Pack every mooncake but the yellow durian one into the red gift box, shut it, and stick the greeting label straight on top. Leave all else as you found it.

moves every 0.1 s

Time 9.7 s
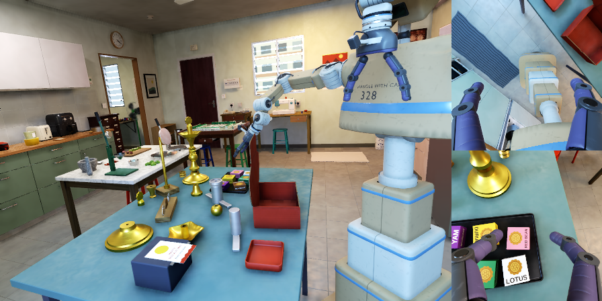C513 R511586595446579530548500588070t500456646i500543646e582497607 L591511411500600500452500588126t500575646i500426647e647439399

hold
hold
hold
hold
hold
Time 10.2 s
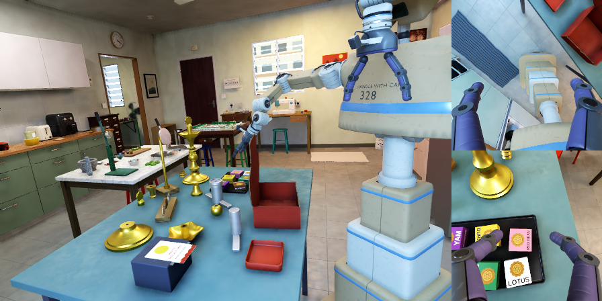C513 R510586595446579529547500588070t500456646i500543646e581497607 L591511411500600500451500587126t500575646i500426647e647439400

hold
hold
hold
R500505498
R499514497 L502499500
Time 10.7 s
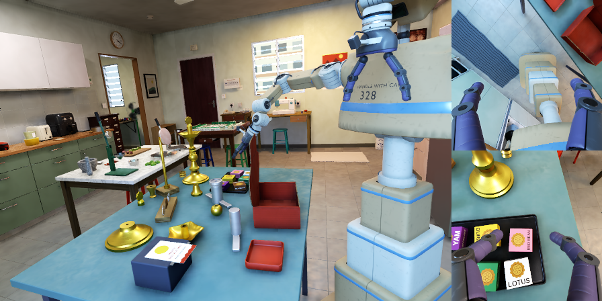C513 R509588594446579529547500588070t500456646i500543646e580498607 L591511411500600500451500587126t500575646i500426647e647439400

R497523496500499500500
R497528495500498500500
R498524495
R500516497
R501507498
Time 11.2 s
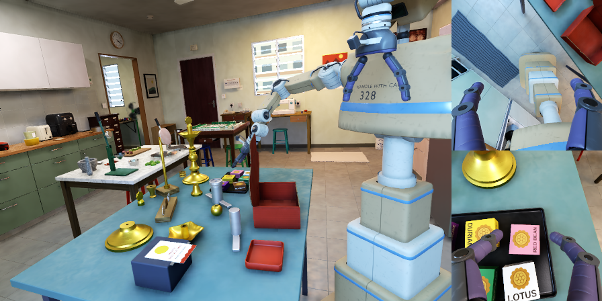C513 R507600593446579529546500589070t500456646i500543646e576505603 L590511411500600500451500587126t500575646i500426647e647439400

hold
hold
hold
R501506500t500503500i500496500
R501514500500499501500t500506500i500491500
R501517500t500502500i500497500
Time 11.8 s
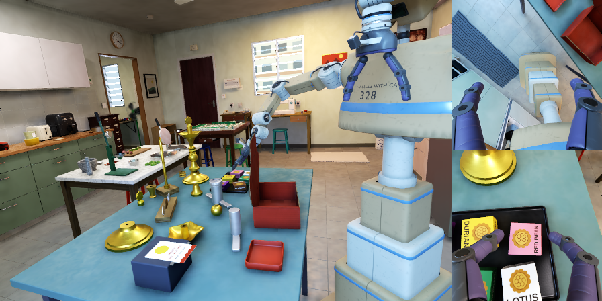C513 R507604592445579528545500589065t500459646i500540646e575507602 L590511411500600500451500587126t500575646i500426647e647439400

R501516500t500499500i500502500
R502515500t500498500
R502511500
R502506500
hold
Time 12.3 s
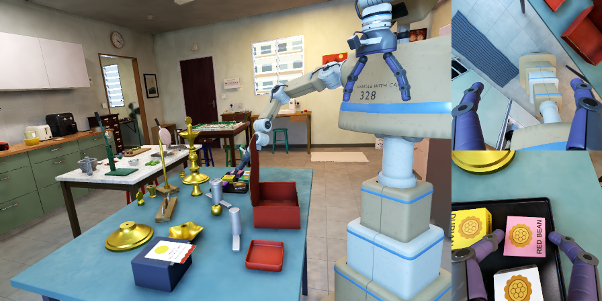C513 R507612593445579528545500589066t500458646i500541646e573511599 L590511411500600500451500587126t500575646i500426647e647439400

hold
R501498499
Rt500505500i500495500
R501499500
R501500500t500505500i500495500
Rt500500499i500495500
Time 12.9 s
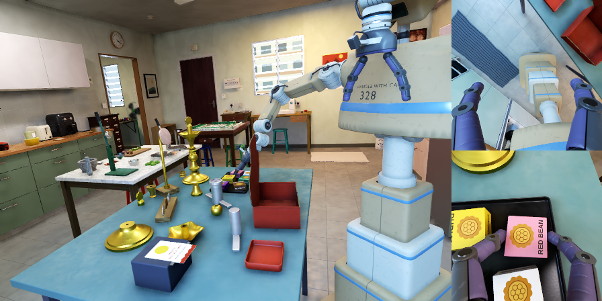C513 R507612593445579528545500589058t500463646i500537647e573512599 L590511411500600500451500587126t500575646i500426647e647439400

R502500499t500499500i500495500
Rt500502500i500498500
Rt500507500i500493499
Rt500511499i500488498
R501499500t500511498i500485497
Rt500511498i500483497
R501497500t500511498
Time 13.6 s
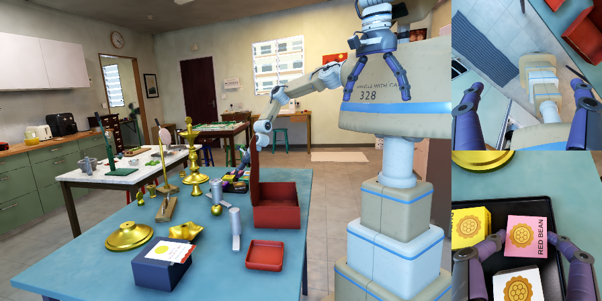C513 R507613593445579528545500589053t500465646i500534646e573512599 L590511411500600500451500587126t500575646i500426647e647439400

R501487500
R501475500
R503464498
R507458494500499499500
R518463478499500498500
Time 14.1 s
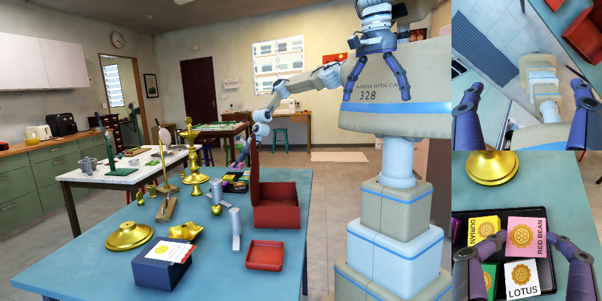C513 R509597591445579527545500590053t500465646i500534647e576504604 L591511411500600500451500587126t500575646i500426647e647439400

R531473463499502497500
R539482453500502496500
R539488452500502496500
R528492464
R518495477e481509476
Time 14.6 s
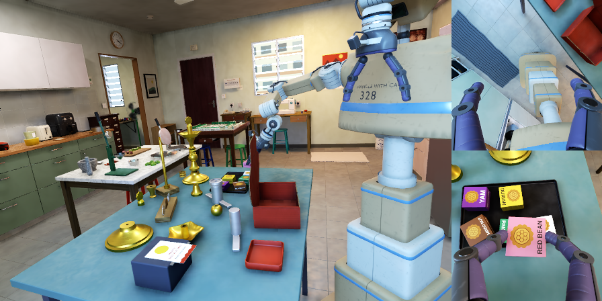C513 R526591569450582527547499588053t500465646i500534647e570508597 L590511411500600500451500587126t500575646i500426647e647439400

R513497482500501498500e479497476
R512496483e477488473
R512495484e476482470
R512495485501501499500e476480467
R514494483e476481462
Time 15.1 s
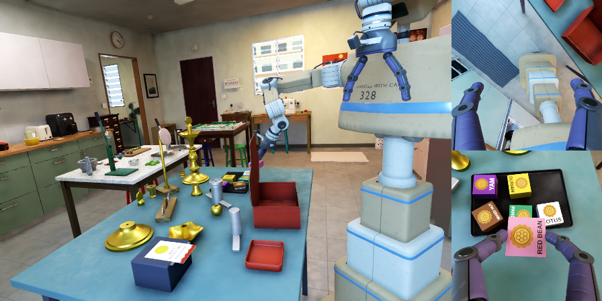C513 R531590560452583528547498588053t500465646i500534647e558501583 L590511411500600500451500587126t500575646i500426647e647439400

R523491469500500498500e472473435
R531487454500499498500e473468404
R532482447501497499500e486470394
R532481444500495500500e504472398
R528479443499493501500e520468407
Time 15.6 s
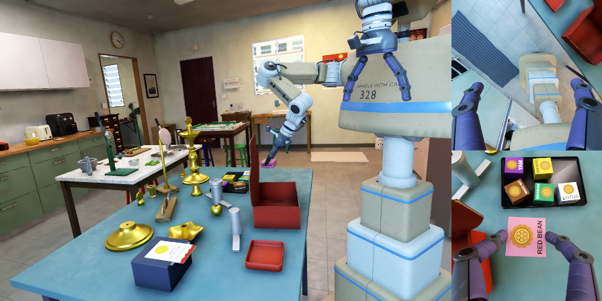C513 R545582534450583524542499591053t500465646i500534647e548487537 L590512411500600500451500587126t500575646i500426647e647439400

R522478443499492502500e533464419
R514483440499491502500e533472441
R507490437500491502500e529483458
R500498437500493502500e523495469
R495504436499495502500e519505474
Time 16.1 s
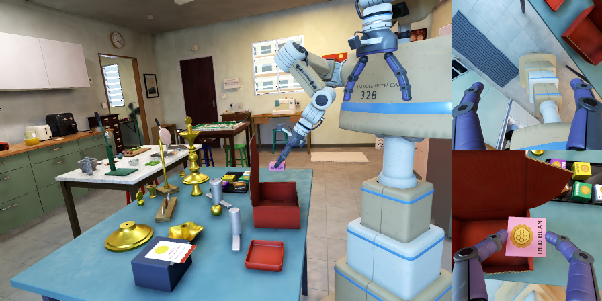C513 R547576504444581517529500596053t500465646i500534647e564475504 L591511411500600500451500587126t500575646i500426647e646439400

R492509438500496502500
R489514439500497501500
R484521444500497501500e509532483
R479528451500497501500e504546488
R473538470499496501500e495553501
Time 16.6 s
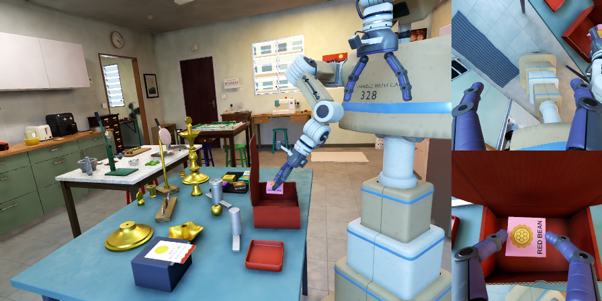C513 R537588470441580515524499597053t500465646i500534647e570489493 L591511411500600500451500587126t500575646i500426647e647439400

R469543490e489555512
R476539502499498501500e492546513
R488529505499498501500e497533509
R497514504e498517506
R500504503
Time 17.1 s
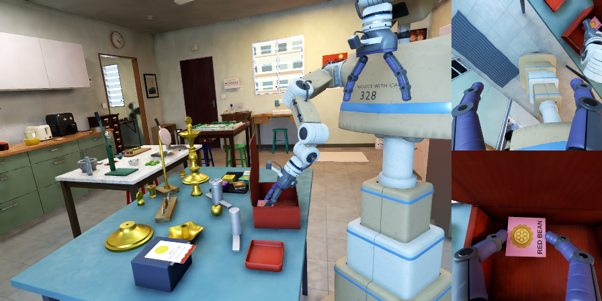C513 R529604469440579512521500598053t500465646i500534647e568509497 L591511411500600500451500587126t500575646i500426647e647439400

hold
hold
hold
hold
R501499502
R502499503
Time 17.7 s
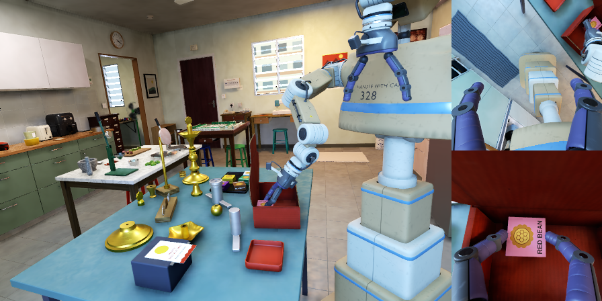C513 R528604470440579512521501598053t500465646i500534647e567510497 L591511411500600500451500587126t500575646i500426647e647439400

R502499503
hold
hold
R501505501
R501511501e502516504
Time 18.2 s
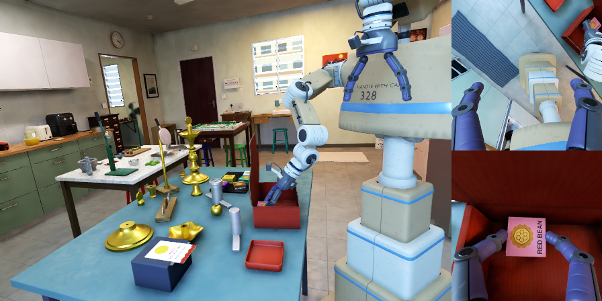C513 R529606470440579512520500598053t500465646i500534647e568511498 L591511411500600500451500587126t500575646i500426647e647439400

R501513500e503520505
R500512501e503517504
R501507502499501500500
hold
hold
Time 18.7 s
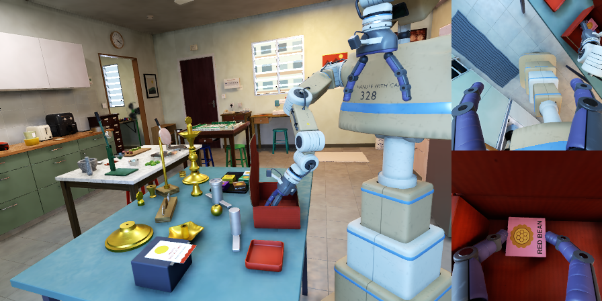C513 R528611470440579512522501598053t500465646i500534647e568517499 L591511411500600500451500587126t500575646i500426647e647439400

hold
hold
R501500500t500508499i500488498
Rt500503500i500496500
Rt500499500i500501500
R501499501t500497500i500503500
